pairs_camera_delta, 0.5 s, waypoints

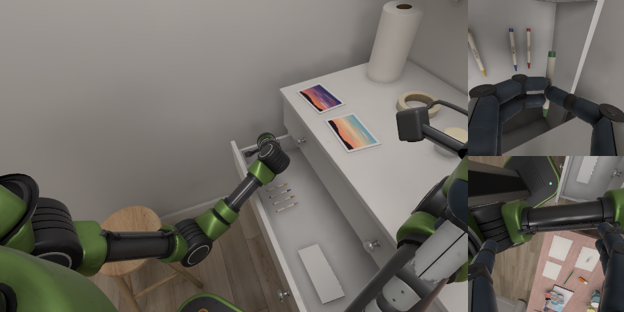R 176 102 239, -6 77 64, 83 -32 46, 126, tips 0 -75 146, 12 74 147, -12 74 147. L 136 -12 1006, 17 21 96, -28 -93 25, 0, tips 0 9 129, 12 -7 131, -12 -7 131. Camera 1361, -15 -66 -74

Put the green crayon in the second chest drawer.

R: position x=+0 y=+0 z=+0 | L: position x=+17 y=+60 z=+7 rotation rx=-28.2 ry=-2.5 rz=+2.0 thumb thumb_x=+0 thumb_y=-14 thumb_z=-9 index index_x=+0 index_y=+13 index_z=-9 middle middle_x=+0 middle_y=+13 middle_z=-9
